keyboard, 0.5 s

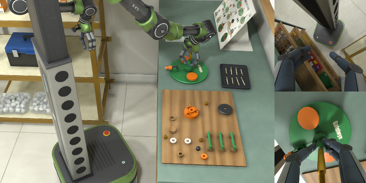R 275 1208 1487, 1 100 -1, 97 -1 -24, 11, tips 0 -16 144, 12 12 146, -12 12 146. L -281 1157 1564, 10 92 -39, -63 36 69, 49, tips 0 34 146, 12 -32 146, -12 -33 147. Base. Camera 2118, -1 69 72, 100 1 0

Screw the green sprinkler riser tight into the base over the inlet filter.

R> f4 e32 x10 L> a1
